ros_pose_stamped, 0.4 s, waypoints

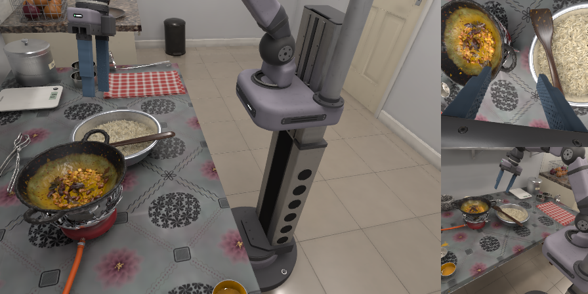R 567 127 274, 10 31 -94, -29 -90 -33, 70. Camera 470 797 616, -24 -74 -62, -96 26 7
pose: {position: {x: 0.5667, y: 0.1270, z: 0.2744}, orientation: {x: -0.974, y: 0.154, z: -0.026, w: 0.164}}
gripper: {position: 0.0700}

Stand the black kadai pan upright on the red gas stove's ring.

pose: {position: {x: 0.5660, y: 0.1235, z: 0.2849}, orientation: {x: -0.974, y: 0.154, z: -0.025, w: 0.164}}
